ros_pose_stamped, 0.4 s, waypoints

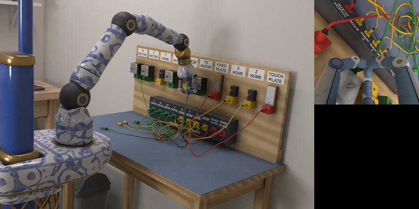R 667 -12 223, 33 -5 -94, -33 93 -16, 0, tips 0 -5 134, 7 5 131, -6 7 135. Base. Camera -689 -1252 582, 66 71 -23, 74 -67 7
pose: {position: {x: 0.6672, y: -0.0119, z: 0.2229}, orientation: {x: -0.182, y: 0.969, z: -0.055, w: 0.160}}
gripper: {position: 0.0000}
thumb: {thumb_x: 0.0000, thumb_y: -0.0054, thumb_z: 0.1341}
index: {index_x: 0.0073, index_y: 0.0048, index_z: 0.1309}
middle: {middle_x: -0.0059, middle_y: 0.0066, middle_z: 0.1348}
base: {forward: 0.0000, left: 0.0000, turn_left: 0.000}

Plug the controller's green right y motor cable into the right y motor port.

pose: {position: {x: 0.6721, y: -0.0128, z: 0.2226}, orientation: {x: -0.219, y: 0.960, z: -0.048, w: 0.166}}
gripper: {position: 0.0071}
thumb: {thumb_x: 0.0000, thumb_y: 0.0131, thumb_z: 0.1176}
index: {index_x: -0.0102, index_y: -0.0057, index_z: 0.1134}
middle: {middle_x: 0.0181, middle_y: -0.0099, middle_z: 0.1088}
base: {forward: -0.0001, left: 0.0000, turn_left: 0.000}
